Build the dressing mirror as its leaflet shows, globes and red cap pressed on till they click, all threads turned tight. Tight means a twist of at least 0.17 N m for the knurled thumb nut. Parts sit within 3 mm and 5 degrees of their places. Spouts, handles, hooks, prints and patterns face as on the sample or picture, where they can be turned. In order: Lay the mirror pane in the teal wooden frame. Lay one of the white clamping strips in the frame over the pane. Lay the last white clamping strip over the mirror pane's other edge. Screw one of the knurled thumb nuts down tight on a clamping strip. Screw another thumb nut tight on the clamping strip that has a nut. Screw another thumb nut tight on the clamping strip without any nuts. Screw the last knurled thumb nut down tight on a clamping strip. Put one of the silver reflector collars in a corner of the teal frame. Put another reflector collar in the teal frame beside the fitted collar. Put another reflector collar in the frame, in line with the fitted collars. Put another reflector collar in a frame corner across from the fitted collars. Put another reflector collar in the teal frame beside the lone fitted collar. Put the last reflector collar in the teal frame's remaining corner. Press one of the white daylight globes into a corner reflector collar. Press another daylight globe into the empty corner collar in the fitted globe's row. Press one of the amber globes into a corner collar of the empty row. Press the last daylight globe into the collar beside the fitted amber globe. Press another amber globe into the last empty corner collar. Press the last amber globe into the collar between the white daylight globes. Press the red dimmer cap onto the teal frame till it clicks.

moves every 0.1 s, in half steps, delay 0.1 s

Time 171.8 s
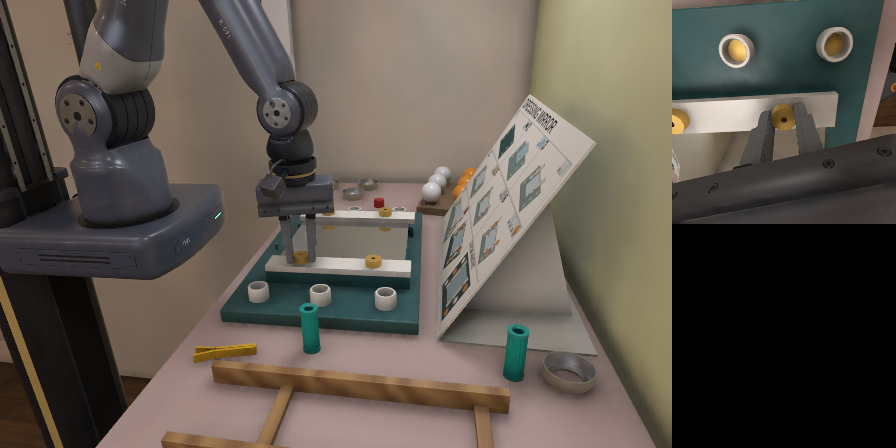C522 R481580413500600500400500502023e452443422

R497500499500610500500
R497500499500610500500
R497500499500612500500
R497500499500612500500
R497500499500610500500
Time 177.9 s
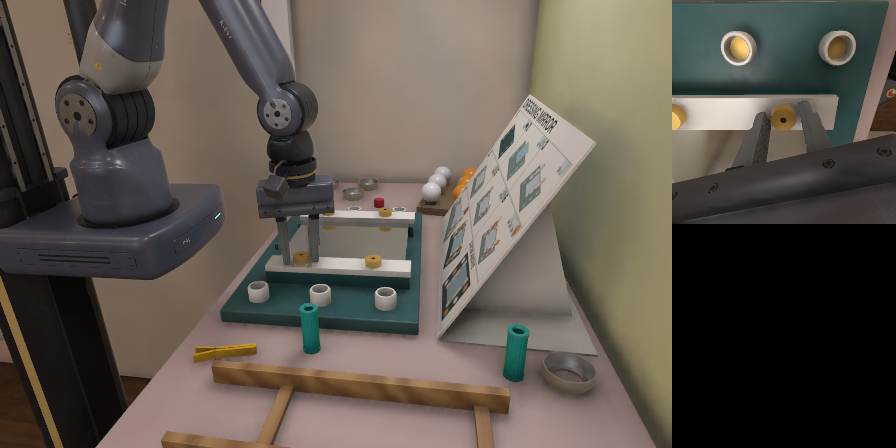C522 R481581413499600500400499490033e452443422

R500500500500500500467
hold
hold
hold
hold
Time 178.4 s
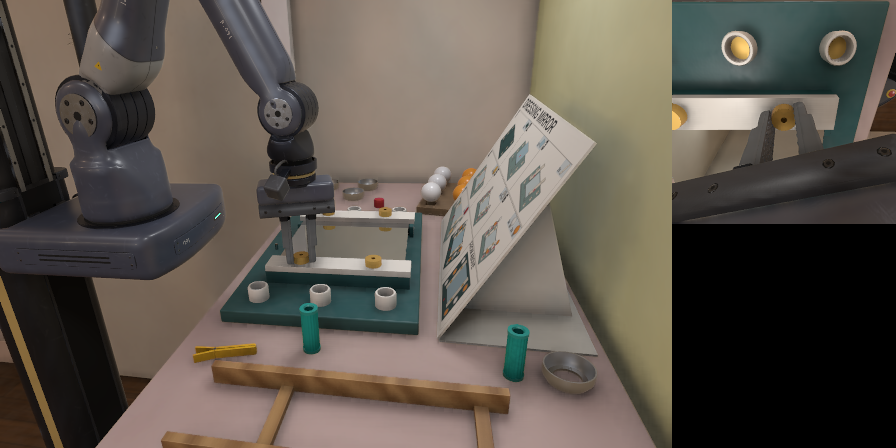C522 R481581413499600500400499490023e452443422

hold
R497500499500522500500
R497500499500564500500
R497500499500596500500
R497500499500608500500
R497500499500612500500
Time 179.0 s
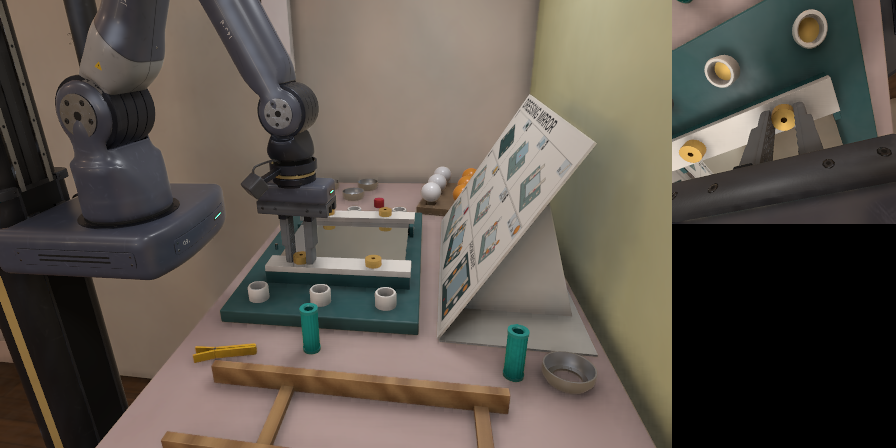C522 R481581413499600500409499541023e452443422

R497500499500610500500
R497500499500610500500
R497500499500612500500
R497500499500610500500
R497500499500610500500
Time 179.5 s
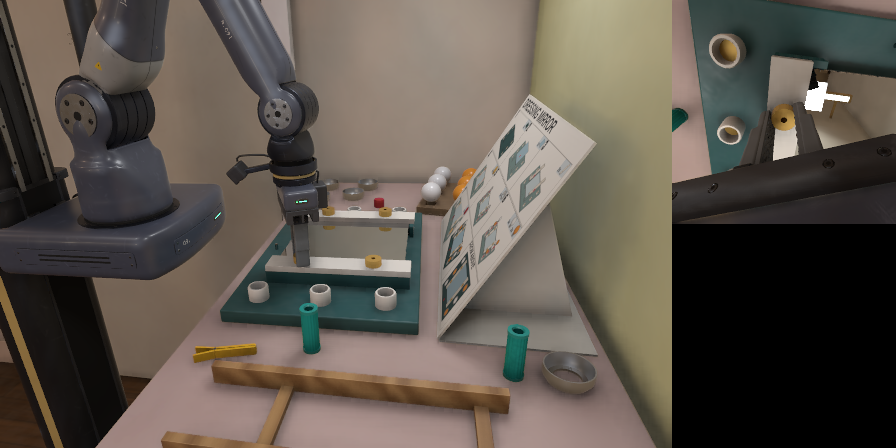C522 R481581413499600500478499597023e452443422

R497500499500610500500
R497500499500610500500
R497500499499612498500
R497500499499610498500
R497500499500610500500
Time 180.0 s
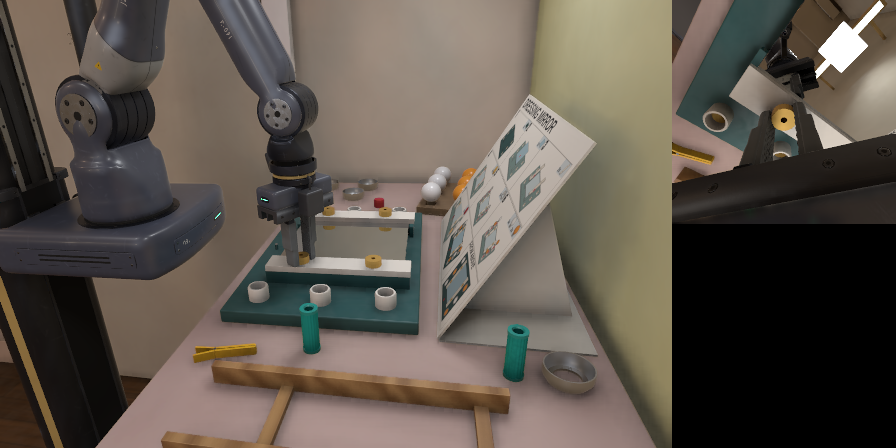C522 R481581413500600500578500562023e452443422

R497500499502612499500
R497500499502610499500
R497500499500610500500
R497500499500610500500
R497500499500612500500
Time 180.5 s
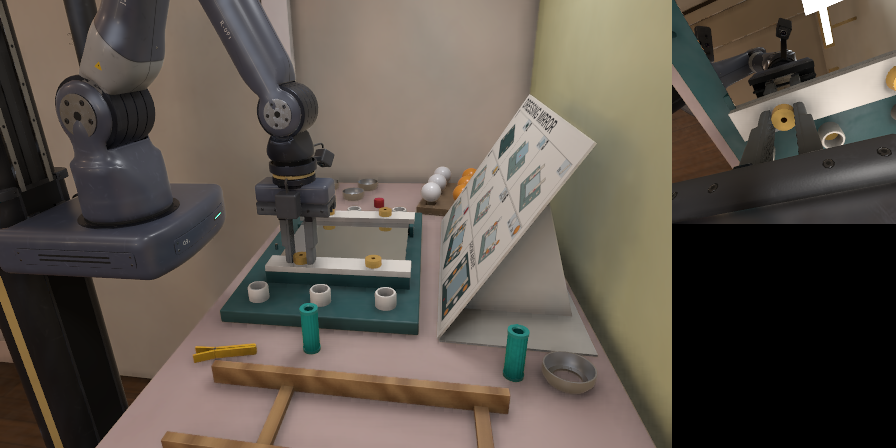C522 R481581413500600500594501465023e452443422

R497500499500610500500
R497500499500610500500
R497500499500612500500
R497500499500610500500
R497500499500588500500
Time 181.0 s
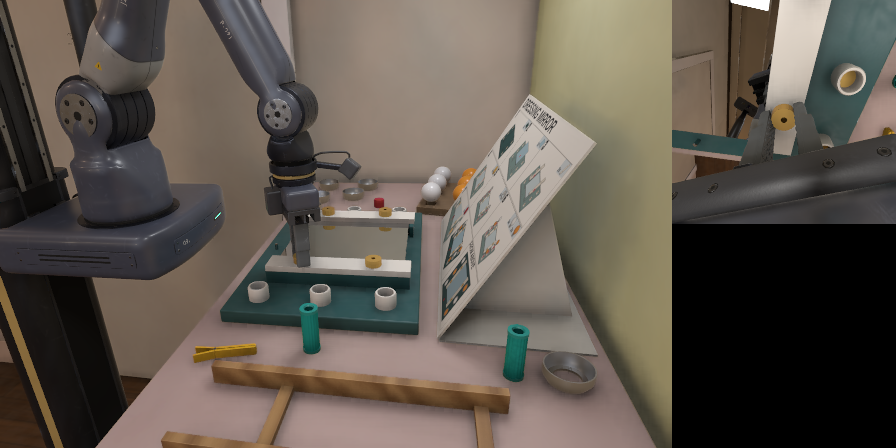C522 R481581413499600500518500402023e452443422

R497500499500548500500
hold
hold
R497500499502498499510
hold
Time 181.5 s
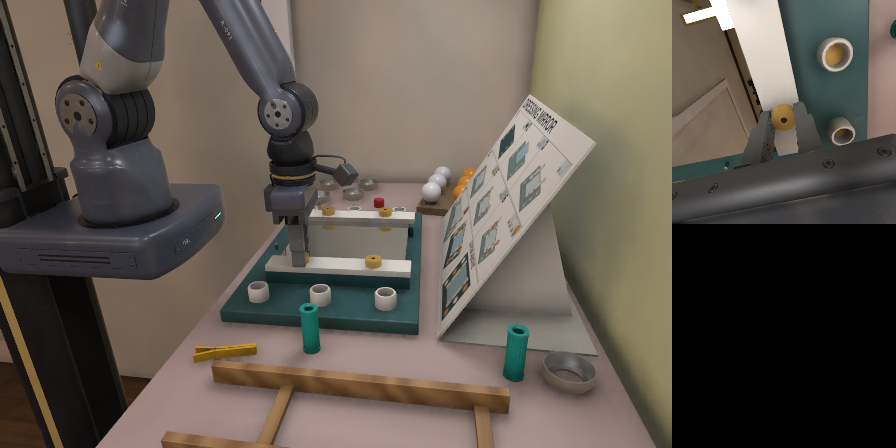C522 R481581413499600500486500401023e452443422

hold
hold
R500498500500494500500
R500498500500454500500
R500498500500408500500
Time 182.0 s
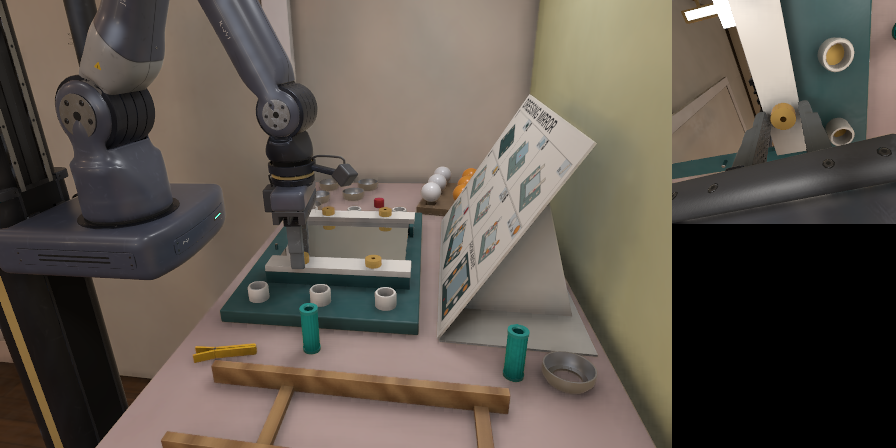C522 R481581413499600501492501400033e452443422

R500500500500384500500
R500500500500382500500
R499500498500380500500
R497500499499380498500
R497500499500380500500
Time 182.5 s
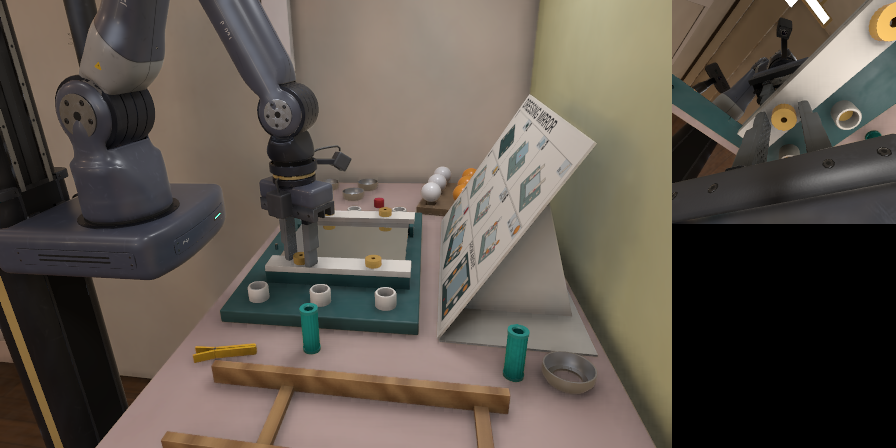C522 R481581413499600501577501436033e452443422

R500498500500380500500
R500498500500380500500
R498500501500380500500
R499500498500380500500
R499500498500378500500
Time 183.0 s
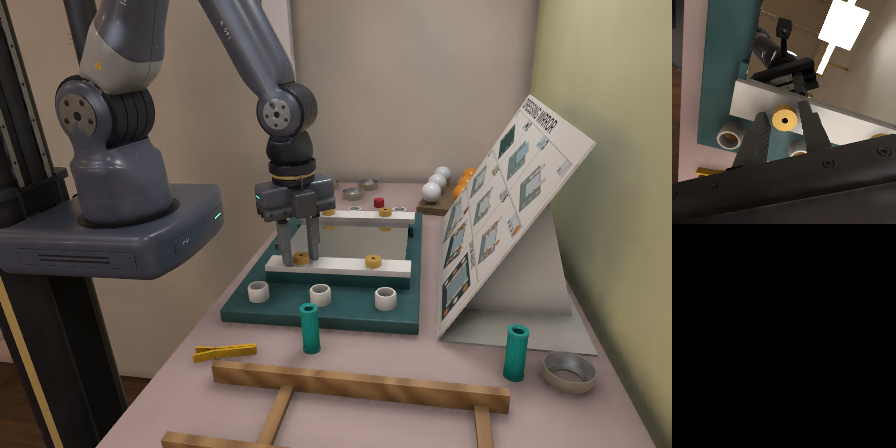C522 R481581413499600500586500551033e452443422

R500498500500380500500
R498498501500382500500
R499500498500380500500
R499500498500378500500
R500500500500380500500
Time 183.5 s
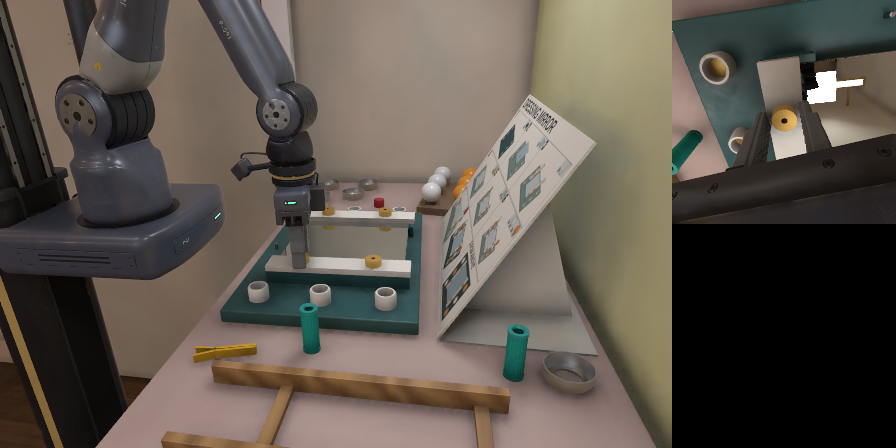C522 R481581413500600501503499600033e452443422

R498498501500380500500
R498498501500380500500
R499500498500380500500
R499500498499378498500
R499500498499378498500
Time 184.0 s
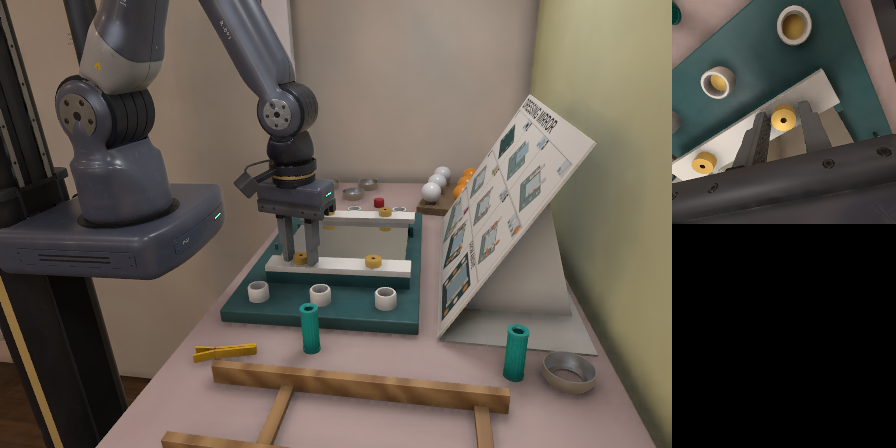C522 R481581413499600501407499536033e452443422

R498498501500380500500
R500500500500384500500
R500500500500424500500
R497500499500470500500
hold
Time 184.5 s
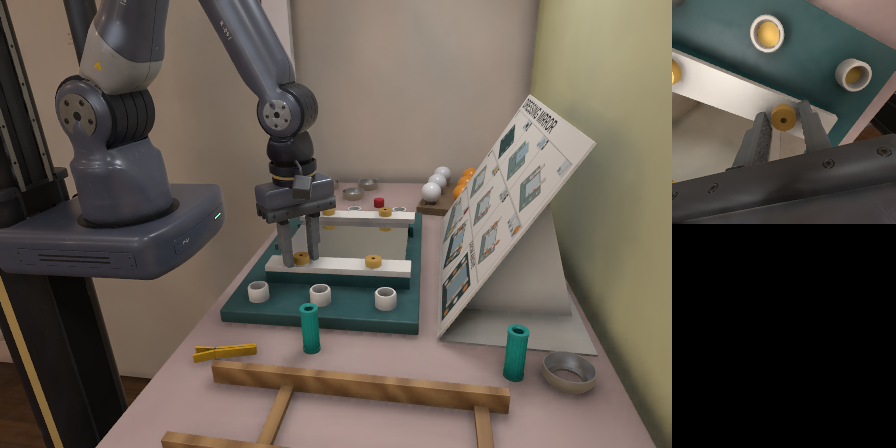C522 R481581413499600501413500451033e452443422

hold
R500498500500502500467
hold
hold
hold
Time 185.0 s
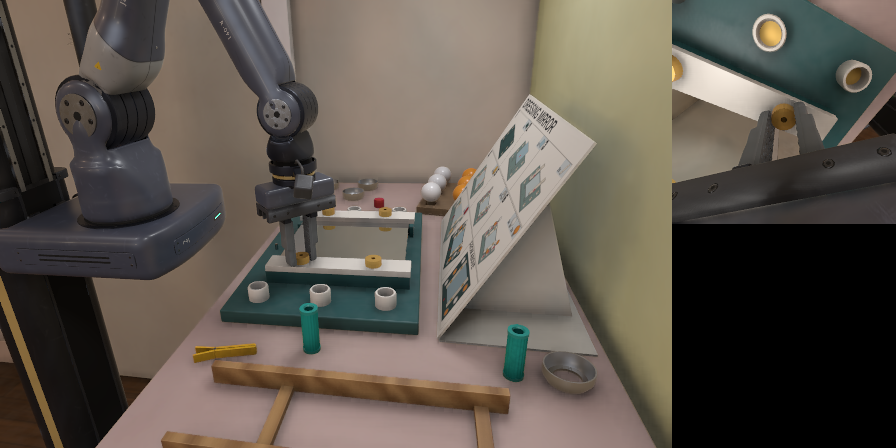C522 R481581413500600501414500449024e452443422

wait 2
R497500499500504500500
R497500499500542500500
R497500499500586500500
R497500499500606500500
R497500499500612500500
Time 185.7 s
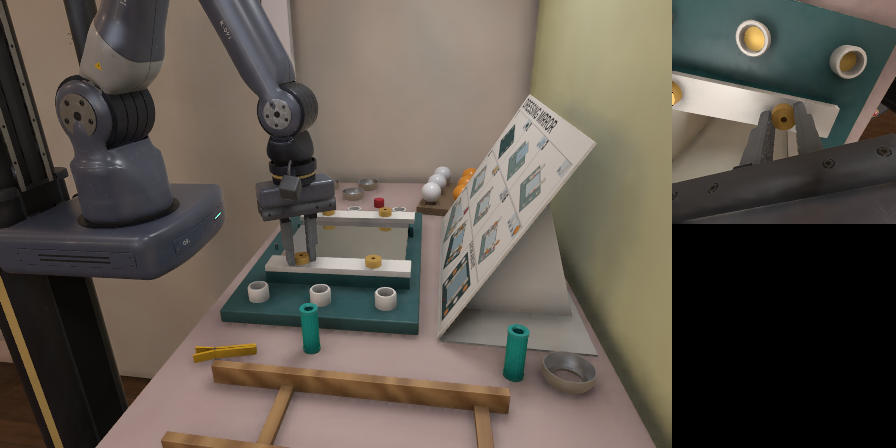C522 R481581413499600501405500469023e452443422

R497500499500610500500
R497500499500612500500
R497500499500612500500
R497500499500612500500
R497500499500612500500
